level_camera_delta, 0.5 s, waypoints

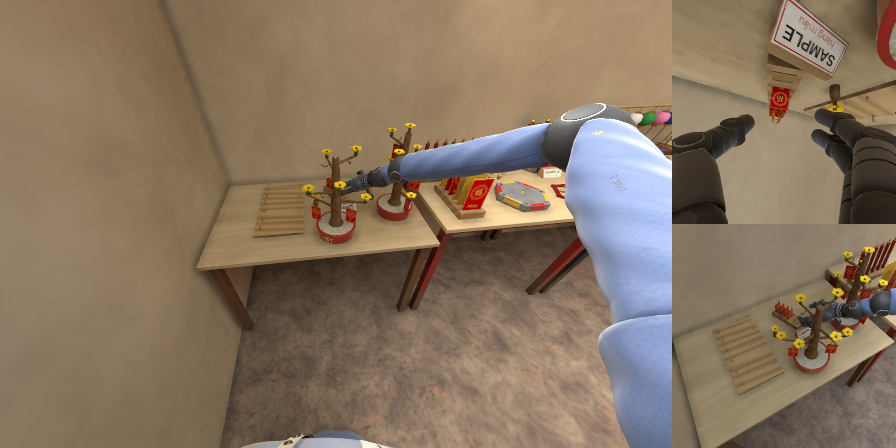R 57 580 939, -43 57 70, -82 7 -57, 78, tips 0 -51 176, 15 50 178, -15 50 178. Base. Head 3 41. Camera 720, 0 66 75, 100 0 0

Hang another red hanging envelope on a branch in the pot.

R472556566504497501501t500500500m500500500 B500500500
